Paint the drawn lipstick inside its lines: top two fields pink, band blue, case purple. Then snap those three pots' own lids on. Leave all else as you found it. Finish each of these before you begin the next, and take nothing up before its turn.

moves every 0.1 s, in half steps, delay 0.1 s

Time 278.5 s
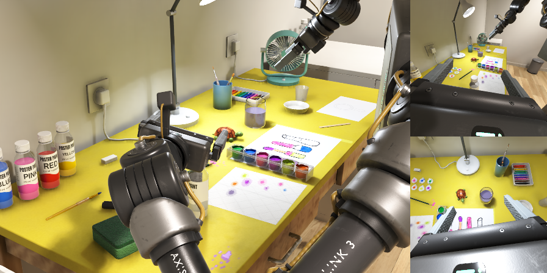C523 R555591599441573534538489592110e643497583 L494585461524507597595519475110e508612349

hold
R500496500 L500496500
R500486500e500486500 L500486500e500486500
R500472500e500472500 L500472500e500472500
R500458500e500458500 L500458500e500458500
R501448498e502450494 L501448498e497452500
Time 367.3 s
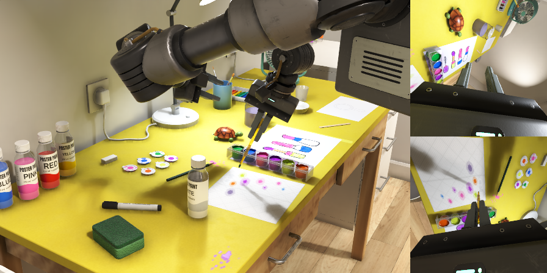C523 R531619526466593512412464531005e586534566 L509604569570546555521414547033e473561471

R607478554500506497500e565446559
R586482543500506497500
R560488527
R530494514
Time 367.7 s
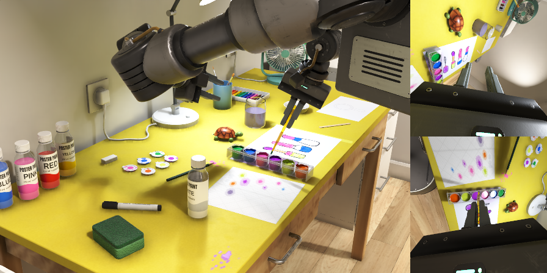C523 R551614536467594513413465535005e599526578 L510604570570547555521414547033e473561471

R511498506
hold
R500500500
hold
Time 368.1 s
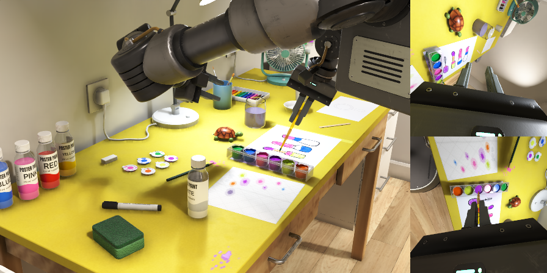C523 R555614538468594513413466535005e602525580 L510604570570547555521414547033e473561471

R495506503
R484518508
R478534508
R486550504
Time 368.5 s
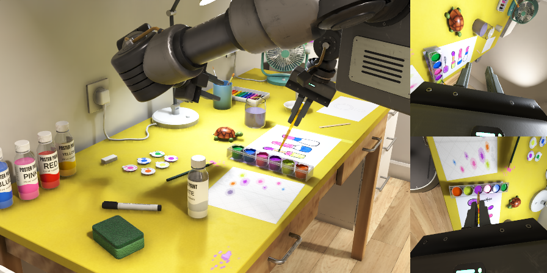C523 R554615539468594513413466535005e603526580 L510604570570547555521414547033e473561471

R496548499500500500500
R500528497
R501508496
R504500498
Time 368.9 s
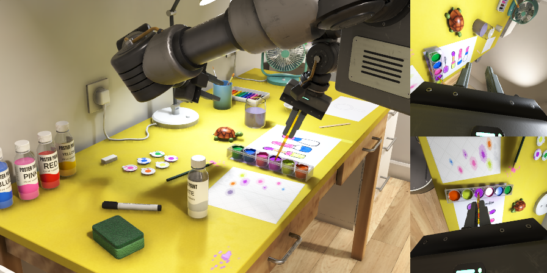C523 R552623539468594513413466535005e603533579 L510604570570547554521414547033e473561471

R506500502
R503498510
R497498508
R493498502
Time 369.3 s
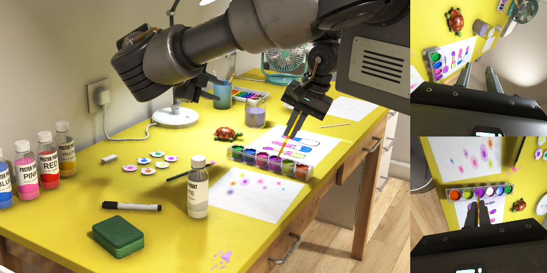C523 R553623540468594513413466535005e604534579 L510604570570547555521414547033e473561471

R492482497
R495448496
R506440512500502500500
R523468536500504500500
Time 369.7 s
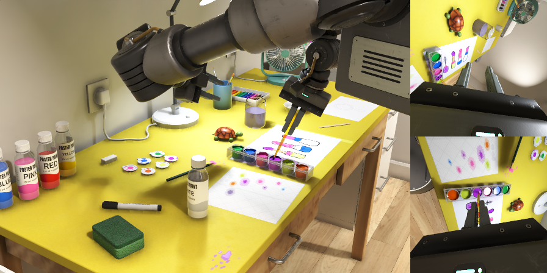C523 R551619540468594513413466535006e603530579 L509604570570547554521414547033e473561471

R538504561500506500500
R548520578500508500500
R553522588500510500500
R553522588500510500500e600510535
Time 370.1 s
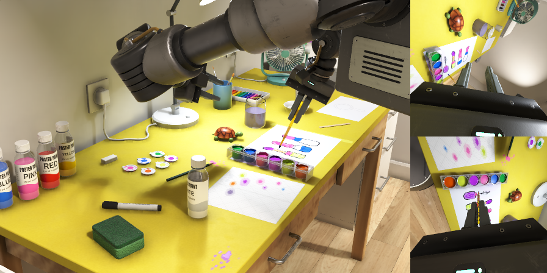C523 R557617550469594514414466539006e614528585 L510604570570547555521414547033e473561471

R553522588500508500500e602504532
R553520588500508500500
R555522589500508500500
R553522588502510501500
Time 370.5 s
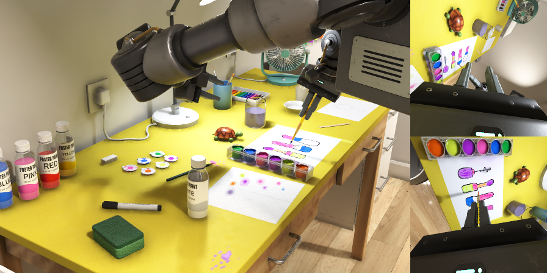C523 R568621567470594516417466544006e633529591 L510604570570547555521414547033e473561471

R546520577502508501500
R534512557502506501500
R521508535500504500500
R509502515
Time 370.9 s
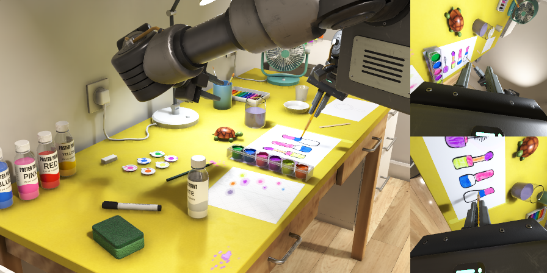C523 R577625582470594518419465548006e648531592 L510604570570547554521414547033e473561471

hold
hold
hold
R498506499
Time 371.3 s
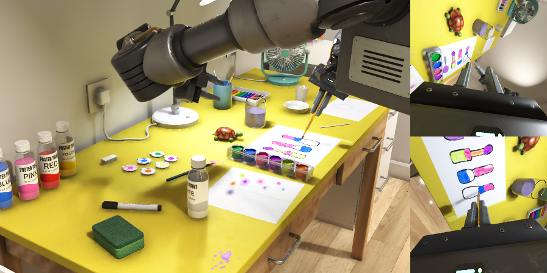C523 R578625584470594518420465549006e650531592 L510604570570547555521414547033e473561471

R498512499
hold
hold
hold
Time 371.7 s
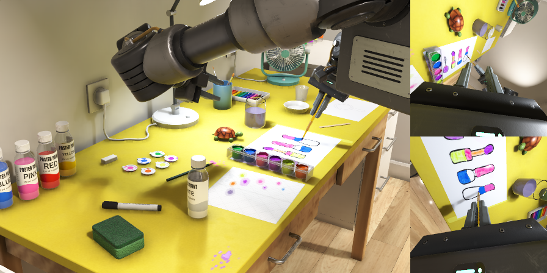C523 R578626584470594518420465549006e650532592 L510604570570547555521414547033e473561471

hold
R505502497
R512504492
R520504488
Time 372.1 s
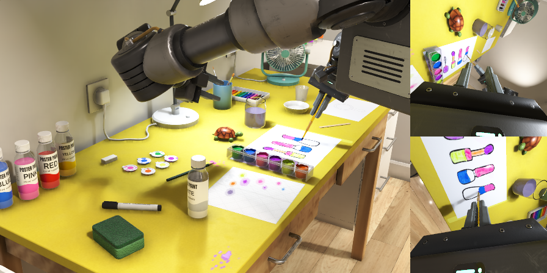C523 R578626584470594518420465549006e650532592 L510604570570547555521414547033e473561471

R525504484
R528502484
R526502483
R526502483
